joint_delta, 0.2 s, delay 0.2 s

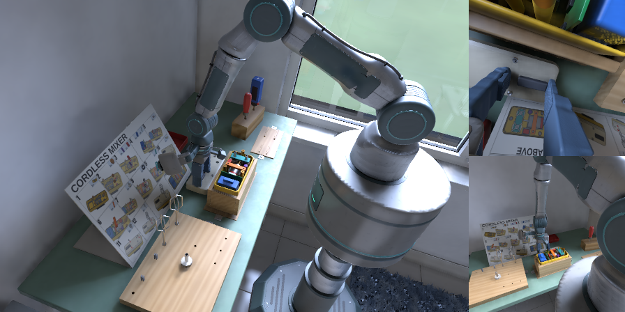R joints 3 59 103 13 17 -8, 552 -11 823, 1 7 -100, 13 99 7, 62. Torso joints 319. Base. Camera 351 767 1661, 8 -75 -66, -97 -20 10

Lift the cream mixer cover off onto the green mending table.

R501476514493511506515 B500500500
